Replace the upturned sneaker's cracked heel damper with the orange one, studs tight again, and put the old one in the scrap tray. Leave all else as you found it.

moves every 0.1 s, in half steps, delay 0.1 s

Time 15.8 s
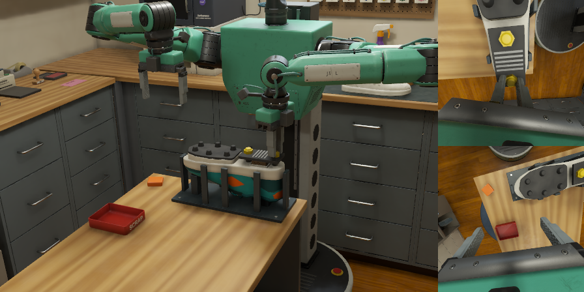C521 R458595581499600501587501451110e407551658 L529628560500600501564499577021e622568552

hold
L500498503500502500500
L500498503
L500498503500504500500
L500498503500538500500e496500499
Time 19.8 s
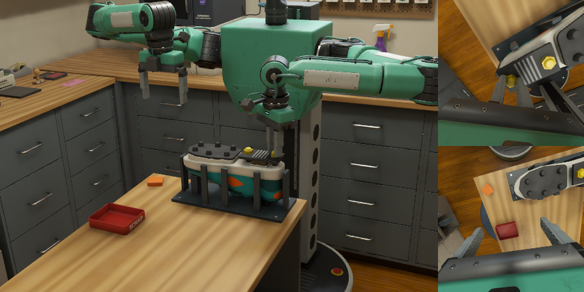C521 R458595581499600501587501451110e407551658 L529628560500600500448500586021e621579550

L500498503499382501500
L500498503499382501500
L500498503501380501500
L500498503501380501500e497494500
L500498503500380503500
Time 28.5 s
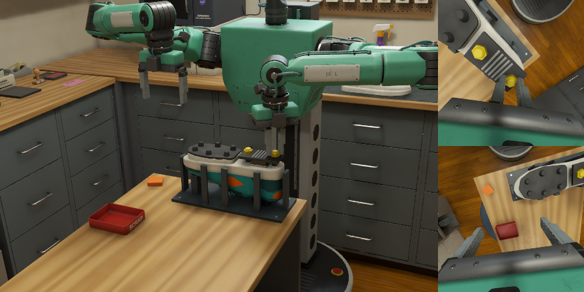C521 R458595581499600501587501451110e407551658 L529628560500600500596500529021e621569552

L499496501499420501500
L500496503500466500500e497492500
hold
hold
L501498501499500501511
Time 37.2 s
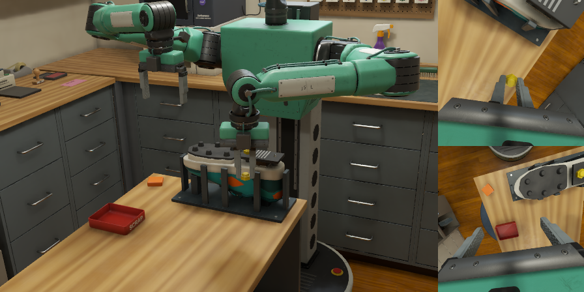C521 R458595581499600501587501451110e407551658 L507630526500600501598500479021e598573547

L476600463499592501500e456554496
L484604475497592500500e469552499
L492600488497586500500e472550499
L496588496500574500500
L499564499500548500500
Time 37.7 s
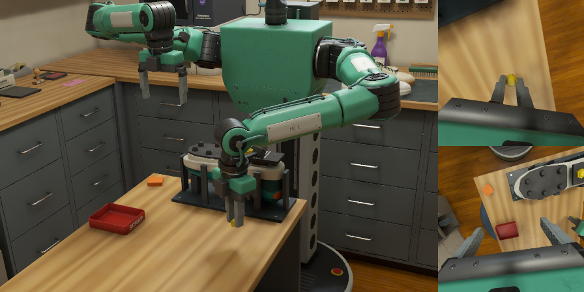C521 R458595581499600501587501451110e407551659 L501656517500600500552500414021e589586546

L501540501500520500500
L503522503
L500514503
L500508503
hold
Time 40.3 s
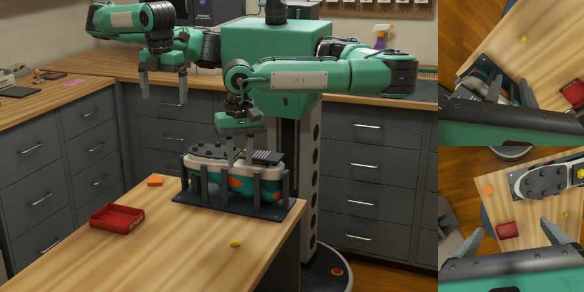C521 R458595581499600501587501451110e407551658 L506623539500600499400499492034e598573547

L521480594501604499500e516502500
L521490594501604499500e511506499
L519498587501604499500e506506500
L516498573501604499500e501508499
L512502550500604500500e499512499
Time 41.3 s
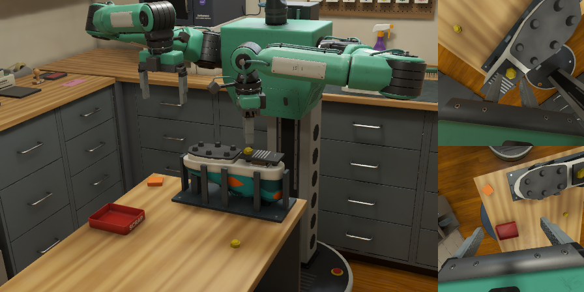C521 R458595581499600501587501451110e407551658 L512620568500600500491500600034e602574547

hold
L501512501
L501530501
L501536501
L500534500
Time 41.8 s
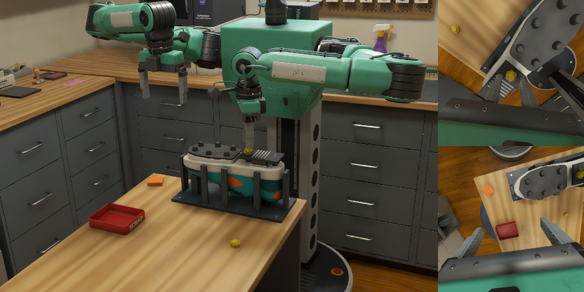C521 R458595581499600501587501451110e407551658 L512625568500600500491500600034e602576547

L500520503
hold
hold
hold
L501498501500500500466
hold
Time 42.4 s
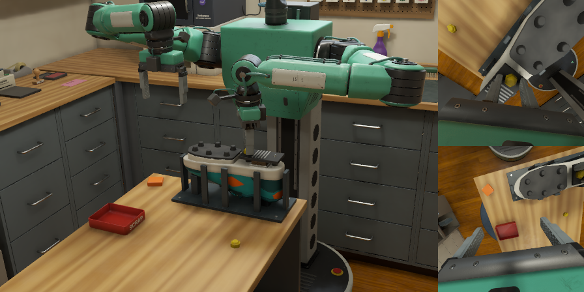C521 R458595581499600501587501451110e407551658 L512628568500600500491500600034e602578547

hold
hold
L500498503500498500500
L500498503500464500500
L500498503500418500500e497494500
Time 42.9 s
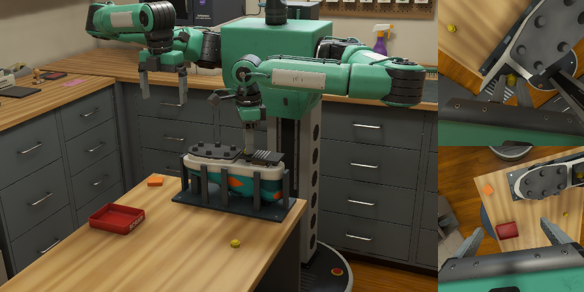C521 R458595581499600501587501451110e407551658 L512628568500600500489500599021e602578547

L499498501499392501500
L500498500499388501500e499488501
L500498500499388501500
L500498500499386501500
L500498500500386503500e499490501
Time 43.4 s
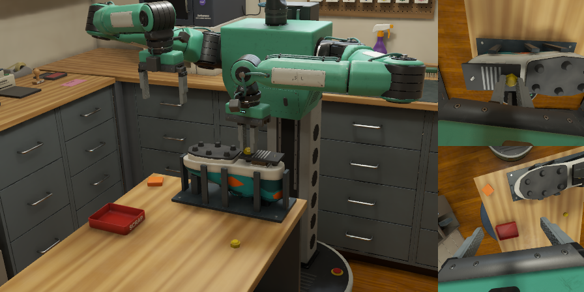C521 R458595581499600501587501451110e407551658 L512628568500600500411500546021e602576547

L500498500500388503500
L503498500499388501500
L503498500499386501500
L503498500499386501500e501490501
L503498500500388503500
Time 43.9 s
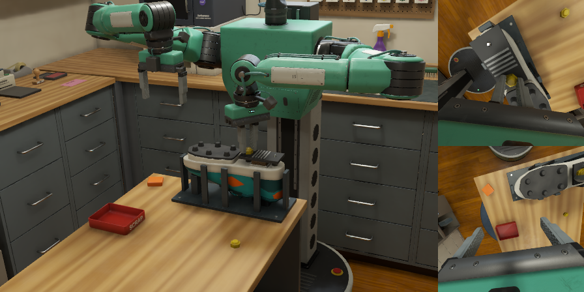C521 R458595581499600501587501451110e407551658 L512628568501600500415501447021e602574547

L503498500500388503500e500486503
L503498500499388501500
L504498501500386500500
L504498501500386500500
L503498503500386500500e499488501
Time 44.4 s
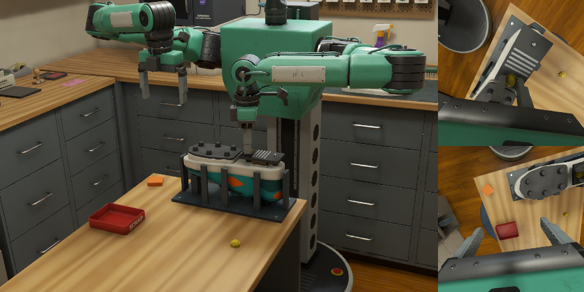C521 R458595581499600501587501451110e407551658 L512628568500600500502500400021e603571548

L503498503500388500500
L503498503501388501500e497486503
L503498503501388501500
L502498504501388501500
L502498504501388501500e497488503
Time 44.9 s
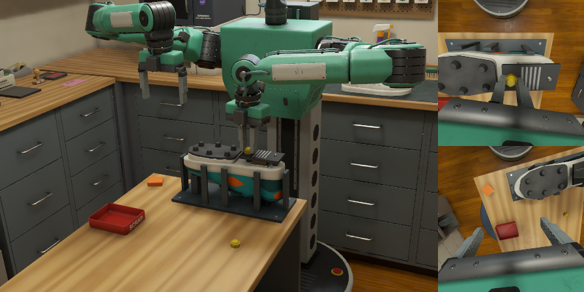C521 R458595581499600501587501451110e407551658 L512628568500600500587500450021e603567549

L500498503501386501500
L500498503501386501500
L499498504500388503500e497486503
L499498504499390501500
L499500504500424500500
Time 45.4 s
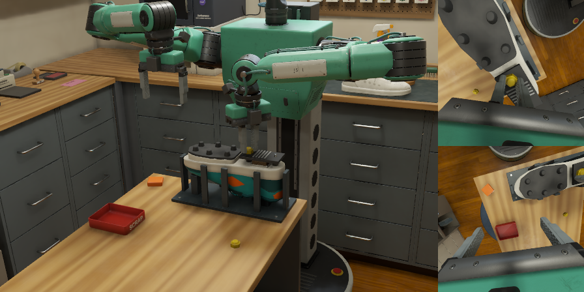C521 R458595581499600501587501451110e407551658 L512628568500600500587500549021e603564549

L500500503500468500500
hold
hold
L500498503500500500500
hold
hold
hold
L500498503500500500500
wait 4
L500498503500500500511
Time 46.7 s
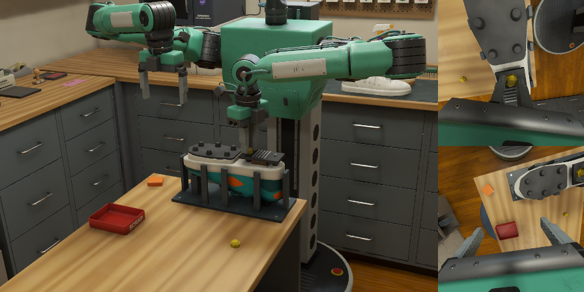C521 R458595581499600501587501451110e407551658 L512628568500600500573500569021e603562550

hold
hold
hold
L501498501499524501500
L501500501499570501500
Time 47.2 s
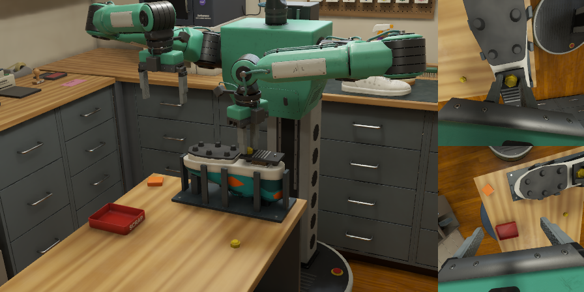C521 R458595581499600501587501451110e407551658 L512628568500600500574500567032e603562550

L501500501500604500500e498518496
L501500501500616497500
L500498503499620499500
L500498503499620499500e497512497
L500498503500620500500
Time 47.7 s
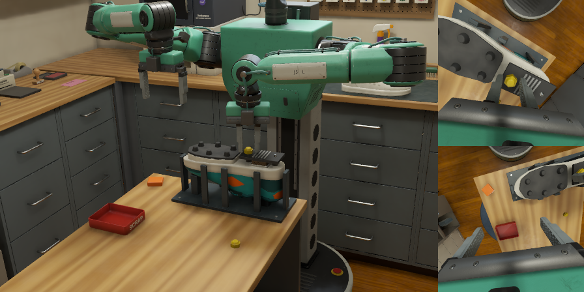C521 R458595581499600501587501451110e407551658 L512628568500600500598500478032e603567549

L500498503500620500500
L501500501499618499500e498518496
L501498501499618499500
L500498503499620499500e497512497
L500498503499620499500
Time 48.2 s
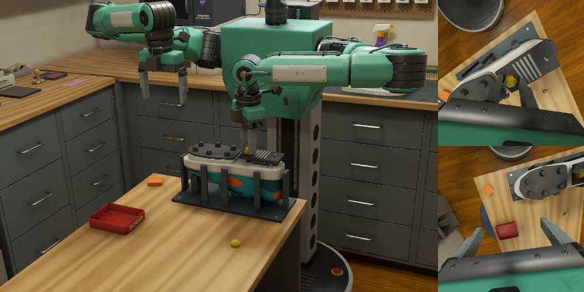C521 R458595581499600501587501451110e407551658 L512628568500600500525500403032e603570548

L501498501499618499500e496510499
L501500501499620499500
L500498500499618499500
L500498503499620499500e497512497
L500498503500620500500
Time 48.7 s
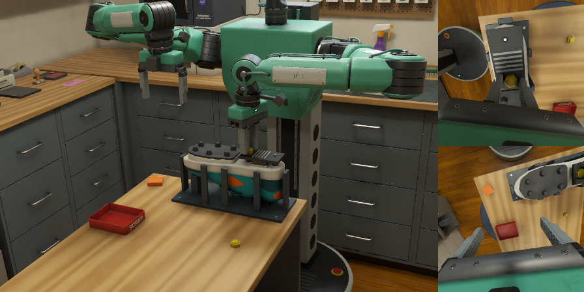C521 R458595581499600501587501451110e407551658 L512628568500600500426500433032e603574548

L500498503500618500500e499510499
L501500501499618499500
L501498501499618499500
L500498503499620499500e496508499
L500498503499618499500
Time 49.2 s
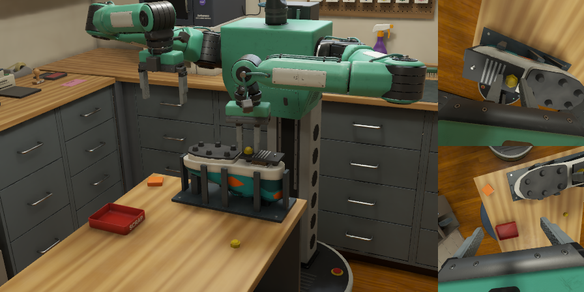C521 R458595581499600501587501451110e407551658 L512628568500600500406500535032e603576547

L500498503499620499500
L501498501500620500500e497508500
L501498501500596500500
L501498501500552500500
hold
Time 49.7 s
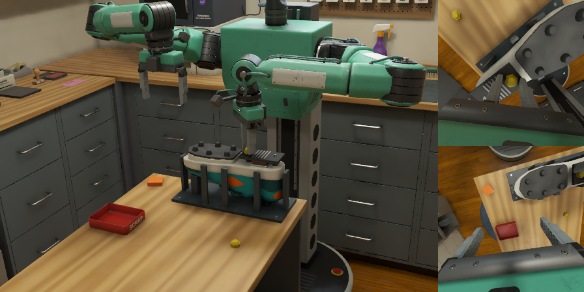C521 R458595581499600501587501451110e407551658 L512628568500600500476500597032e603578547

hold
L500498503500500500468
hold
hold
hold
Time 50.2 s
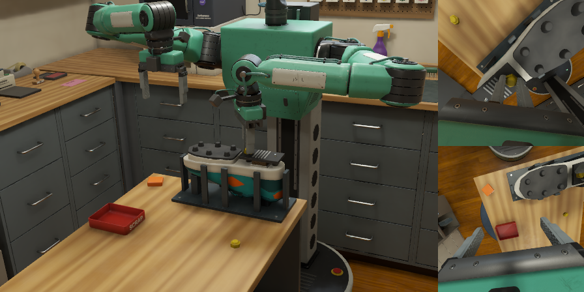C521 R458595581499600501587501451110e407551658 L512628568500600500478500598021e603578547

L500498503500494500500
L500498503500456500500
L500498503500410500500
L500498503500386500500e497492500
L501498501500382503500
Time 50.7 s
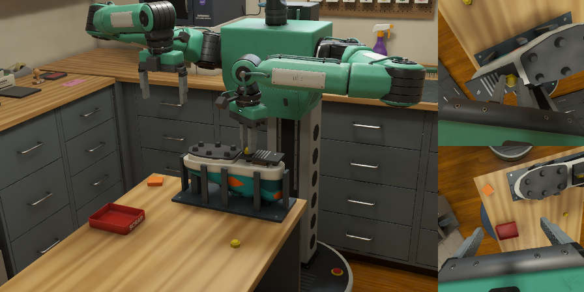C521 R458595581499600501587501451110e407551658 L512628568500600500439500579021e602578547

L501498501500382503500e501490501
L501498501500380503500
L501498501501382501500
L501498501500380503500e501490501
L501498501500380503500
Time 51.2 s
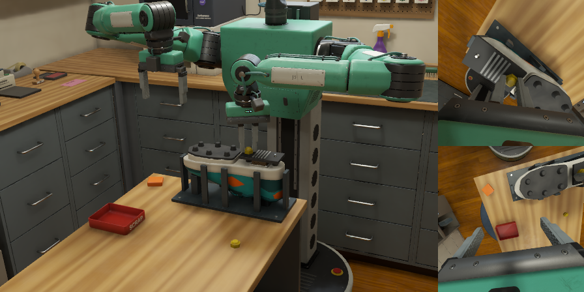C521 R458595581499600501587501451110e407551658 L512628568501600500401501484021e602575547

L501498501500380503500
L501498501500382503500e501490501
L501498501500382503500
L501498501500380503500
L503498500500380503500e503486503
